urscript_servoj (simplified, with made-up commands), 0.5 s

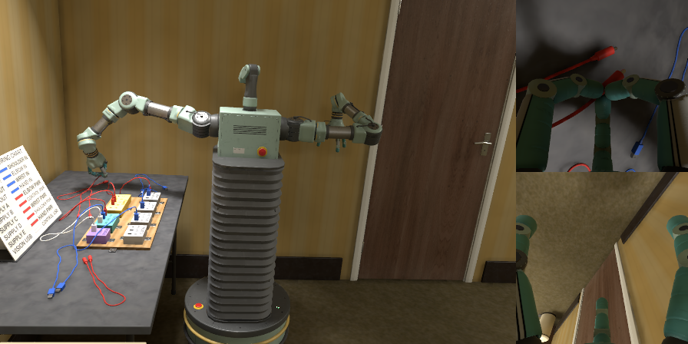R joints 97 100 -68 128 -133 149 150, 232 -473 274, 0 0 -100, 100 0 0, 142, tips 0 -82 147, 71 41 147, -71 41 147. L joints 127 65 121 70 -94 -75 60, 236 724 59, 49 -16 -86, 82 -26 52, 4, tips 0 12 131, 9 -2 134, -9 -4 133. Torso joints 312. Base. Camera -1876 145 719, 96 -10 -27, -9 -99 7
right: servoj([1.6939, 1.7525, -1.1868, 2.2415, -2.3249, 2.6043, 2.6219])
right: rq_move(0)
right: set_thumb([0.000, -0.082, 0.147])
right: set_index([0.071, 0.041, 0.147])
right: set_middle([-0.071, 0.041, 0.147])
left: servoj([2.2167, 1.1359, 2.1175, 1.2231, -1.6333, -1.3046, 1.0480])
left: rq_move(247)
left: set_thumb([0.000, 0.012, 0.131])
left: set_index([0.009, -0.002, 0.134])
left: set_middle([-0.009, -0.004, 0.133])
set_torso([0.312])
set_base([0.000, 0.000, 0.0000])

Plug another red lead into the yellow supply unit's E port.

left: servoj([2.3488, 0.8178, 1.7743, 1.4190, -1.6850, -1.4075, 1.2104])
left: rq_move(255)
left: set_thumb([0.000, 0.007, 0.129])
left: set_index([-0.005, 0.003, 0.125])
left: set_middle([0.004, 0.002, 0.125])
set_base([0.000, 0.000, 0.0001])
